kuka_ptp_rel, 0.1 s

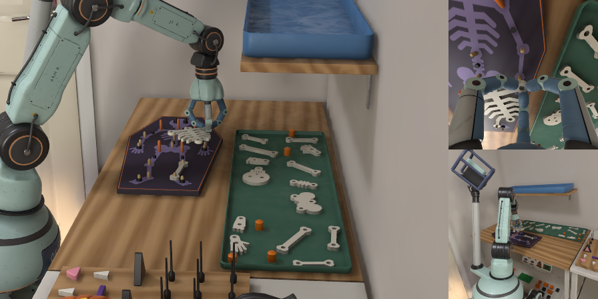R joints -33 11 96 -11 62 60, 425 240 64, 2 -3 -100, 93 -38 3, 15, tips 0 -17 132, 12 7 131, -13 9 132. Torso joints 28. Base. Camera 565 -1535 745, -5 92 -38, 100 5 1

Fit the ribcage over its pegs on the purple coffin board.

PTP_REL {A1 -2.88, A2 0.85, A3 -0.91, A4 -0.78, A5 0.42, A6 8.22}
GRIP(0.5)
